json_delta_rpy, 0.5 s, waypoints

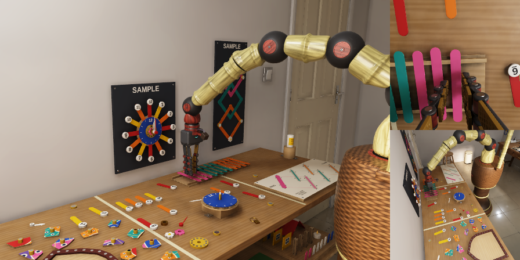R 755 249 52, 1 -1 -100, -10 99 -1, 22. Base. Camera -344 1097 527, 77 -60 -21, -62 -79 1

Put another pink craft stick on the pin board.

{"arm": {"position": {"x": 5.4, "y": 2.7, "z": -20.0}, "rotation": {"roll": -0.1, "pitch": 0.1, "yaw": -0.5}}, "base": {"forward": 0.2, "left": 0.1, "turn_left": 0.0}}
